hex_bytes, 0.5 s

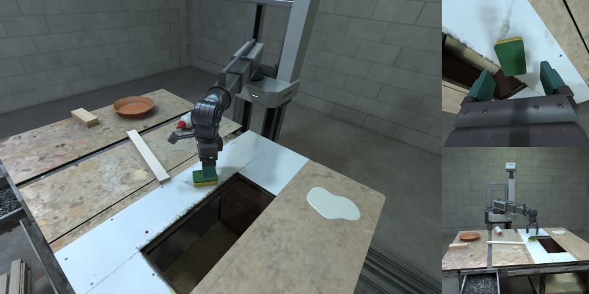R -19 480 544, 0 100 0, -20 0 98, 85. Camera 552, 4 60 80, 100 -6 0

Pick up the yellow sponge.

80180198A800800800188
